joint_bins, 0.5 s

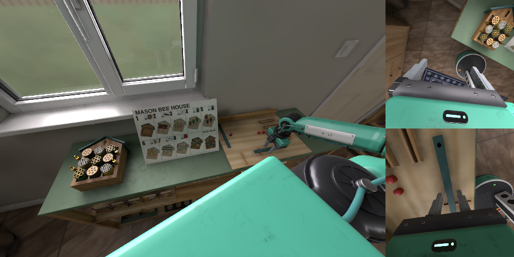R joints 94 112 -122 113 -100 64 -72, 276 -614 35, 1 5 -100, -96 27 0, 36. L joints -13 119 23 97 119 -94 17, 491 505 443, 0 0 -100, 0 -100 0, 110. Torso joints 646. Base. Head -28 48. Camera 122 -38 655, 59 -32 -74, -48 -88 0

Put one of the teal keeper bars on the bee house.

127 125 124 126 127 123 129 0 128 128 128 128 128 128 128 255 128 128 128 128 128 128
